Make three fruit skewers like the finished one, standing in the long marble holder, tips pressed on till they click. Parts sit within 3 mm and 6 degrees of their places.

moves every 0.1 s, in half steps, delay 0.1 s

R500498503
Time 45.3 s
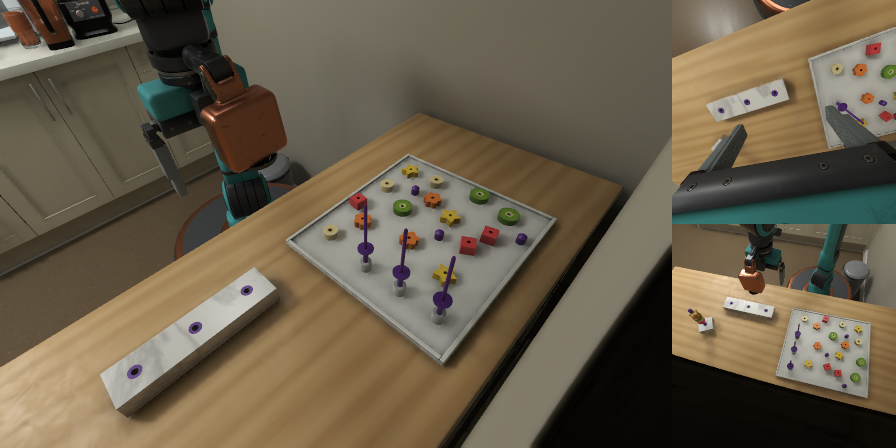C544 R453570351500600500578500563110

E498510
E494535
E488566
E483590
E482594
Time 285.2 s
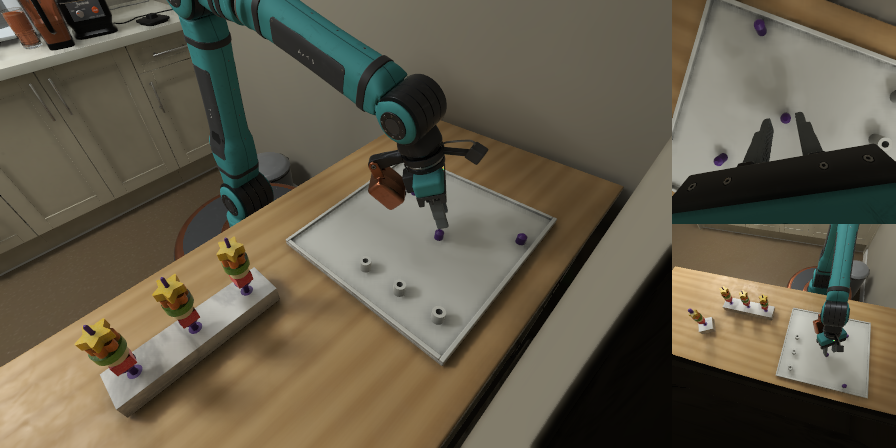C544 R541622377534594493481500402032

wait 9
R498498500
hold
hold
R498512500
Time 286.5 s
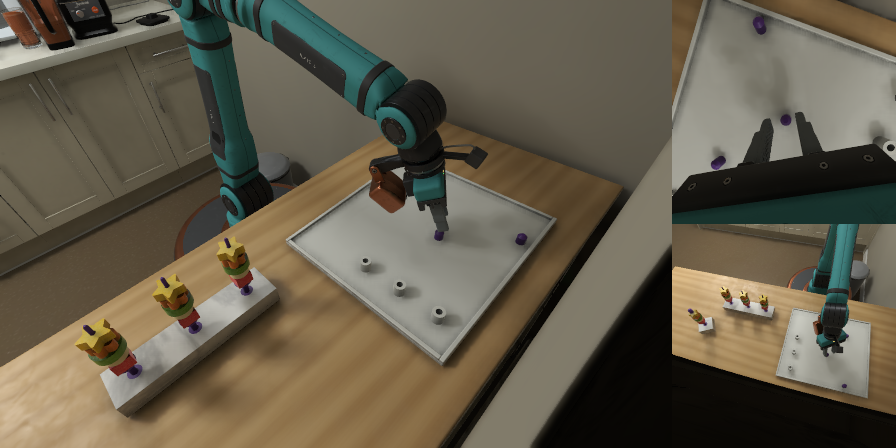C544 R541623377534594493481500402032

R498526500
R498540500
R498544500
R498536500
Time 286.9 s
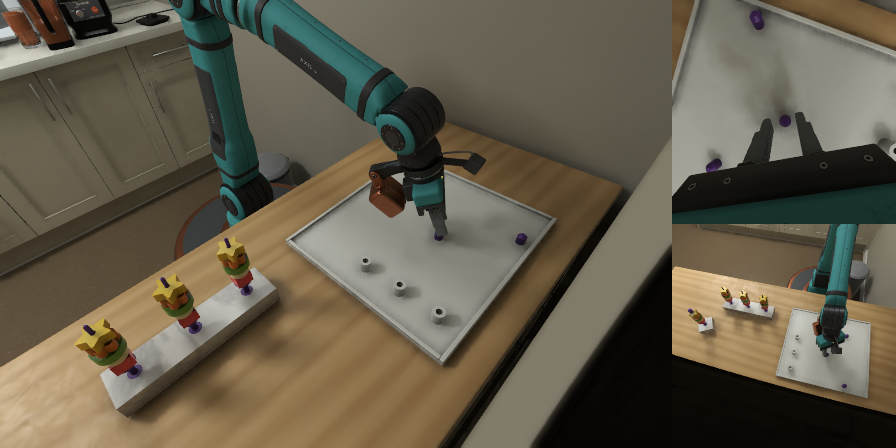C544 R541628376534594493481500402032

R498526500
R498512500
hold
hold
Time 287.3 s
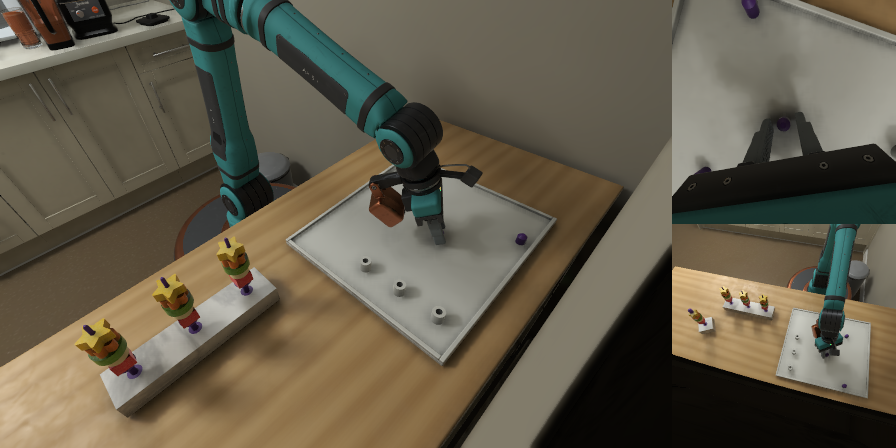C544 R541632376534594493481500402032

R498498500500500500468
hold
hold
hold
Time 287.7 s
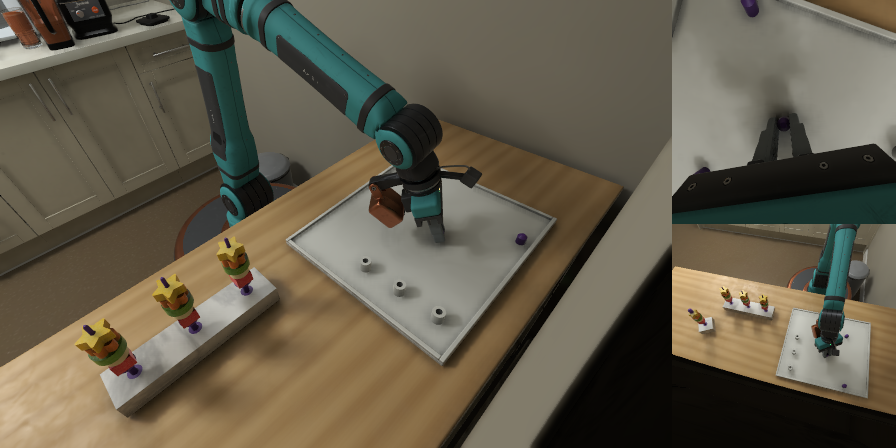C544 R540632376534594493481500402017

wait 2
R491484498
R480468494
R458452482500502500500
R433444470500506500500
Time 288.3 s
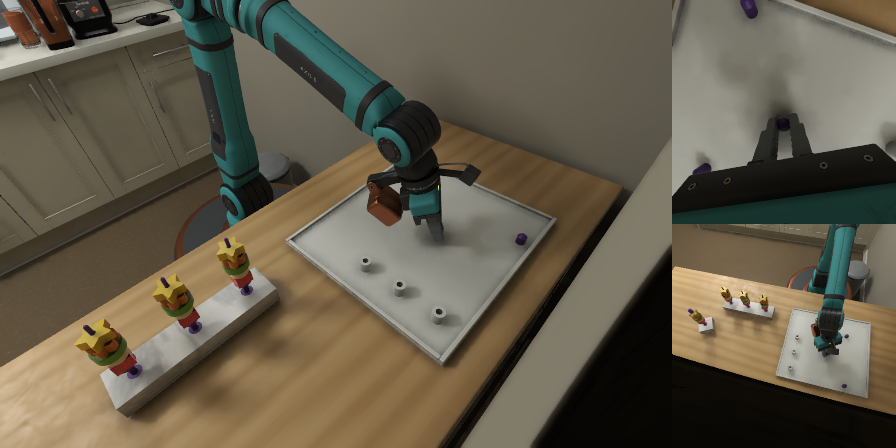C544 R538629375534594493481500402017

R408442455500512500500
R389442447500516500500
R378442441500520500500
R374446441500524502500
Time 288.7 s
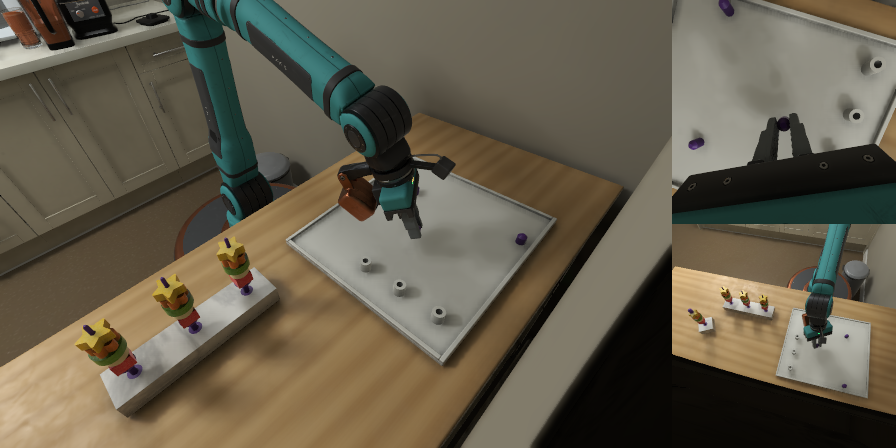C544 R521619367534594491473500404017

R371448440501526502500
R372452440501528502500
R370452438498528501500
R370452438498528501500
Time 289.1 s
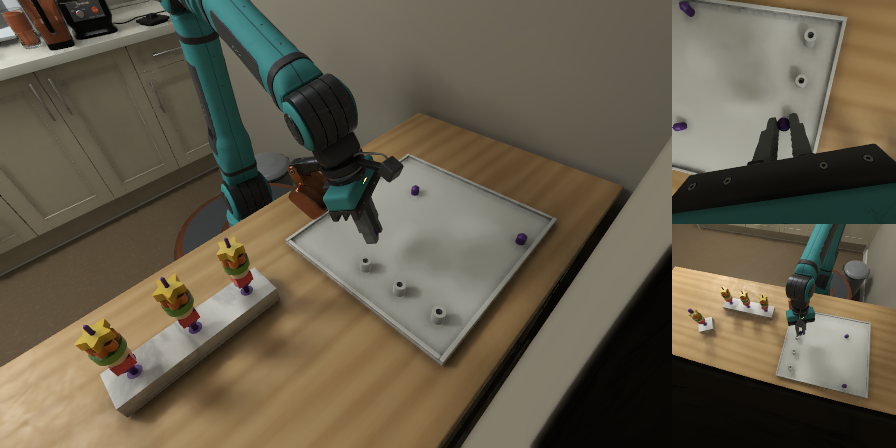C544 R501611357532594487459501409017

R369452438499528503500
R371452439499528503500
R372452438499526503500
R373452439498526501500
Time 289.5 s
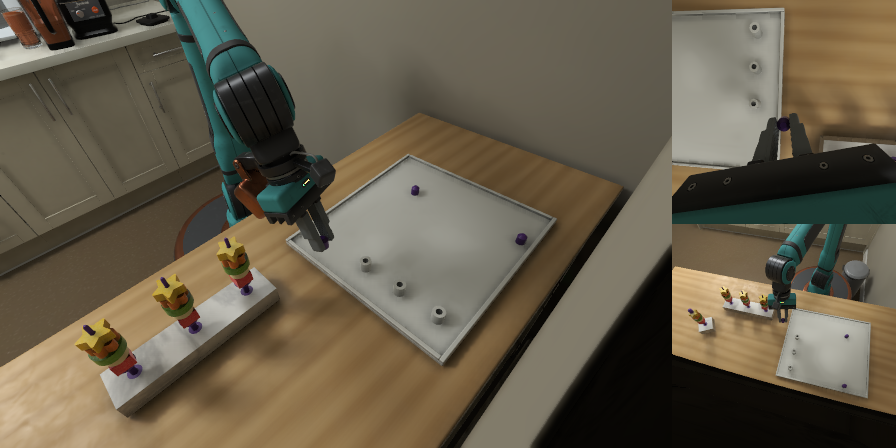C544 R479603347529594482446500416017

R370452439500522500500
R370452440500518500500
R372454439500512503500
R372454438
